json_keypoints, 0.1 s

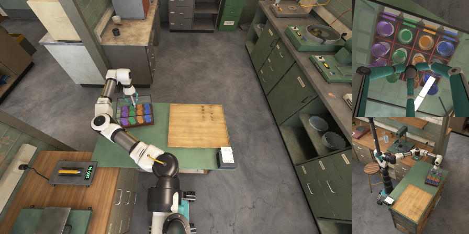R 341 -748 162, 4 7 -100, -100 2 -4, 20, tips 0 -15 199, 15 9 200, -14 8 199. Base. Head -88 58. Camera -19 -83 1077, 2 -52 -85, -100 -3 0
{"arm": {"points": [336.2, -756.4, 281.4, 360.7, -748.8, 162.5, 320.9, -748.0, 161.0], "thumb": [0.0, -15.5, 199.5], "index": [15.4, 8.7, 199.5], "middle": [-13.6, 8.2, 198.9]}, "base": [0.0, 0.0, 0.000], "head": [-1.537, 1.013]}

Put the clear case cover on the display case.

{"arm": {"points": [334.6, -754.3, 277.1, 353.6, -747.5, 158.2, 328.4, -746.6, 156.9], "thumb": [0.0, 0.9, 194.2], "index": [-6.8, -4.1, 190.5], "middle": [7.6, -4.4, 188.9]}, "head": [-1.536, 1.013]}
